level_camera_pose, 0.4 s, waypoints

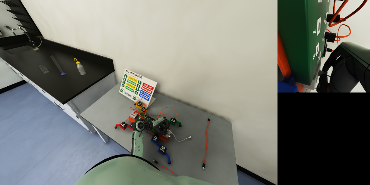R 229 713 310, 78 48 -41, 50 -7 87, 1, tips 22 42 128, 24 69 131, 8 54 75, -14 52 68. Base. Head -24 44. Camera 807, 0 69 72, 100 0 0
R557678328578548459550493587001t500500500i500500500m500500500r500500500 B500500500 E500500

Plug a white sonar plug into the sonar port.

R557678328578548459550493587000t502507497i501492496
